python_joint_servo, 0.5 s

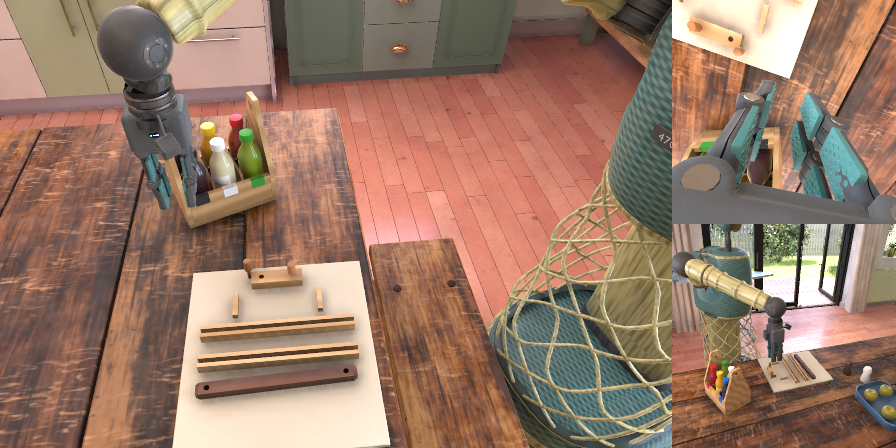R joints 115 28 51 69 -57 -74 -46, 935 -230 212, 1 3 -100, 97 -25 0, 27. Torso joints 589. Camera 941 412 741, -27 -65 -71, -92 39 0
arm.servo_j([2.013, 0.481, 0.883, 1.201, -1.001, -1.293, -0.811])
arm.gripper.move(0.027)
torso.move(0.589)

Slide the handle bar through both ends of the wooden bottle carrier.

arm.servo_j([1.940, 0.424, 0.941, 1.153, -1.035, -1.297, -1.155])
